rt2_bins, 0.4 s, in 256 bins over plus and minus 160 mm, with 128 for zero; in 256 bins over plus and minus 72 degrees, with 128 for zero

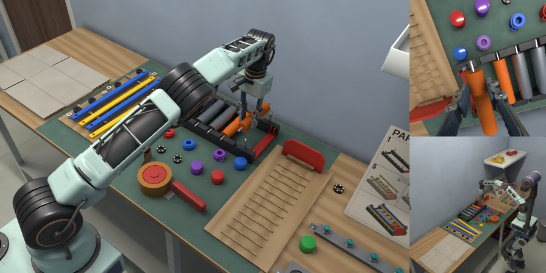R 693 -65 146, 0 0 -100, 4 100 0, 34. Base. Camera -99 -469 924, 57 42 -70, 61 -79 2

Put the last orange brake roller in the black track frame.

0 132 137 90 129 128 132 209 128 128 128
